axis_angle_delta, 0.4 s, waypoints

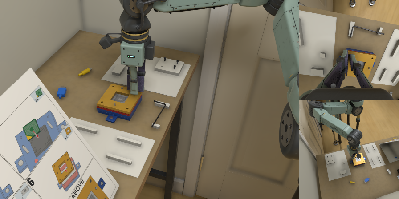R 590 -234 46, 0 0 -100, 7 100 0, 5. Base. Camera 494 461 594, 6 -76 -64, -99 -10 3

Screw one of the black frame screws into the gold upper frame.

position: -0.3 -0.5 0.0; rotation: 0.00 0.00 -1.00 56.6; gripper: 0.0
base: 0.0 0.0 0.0
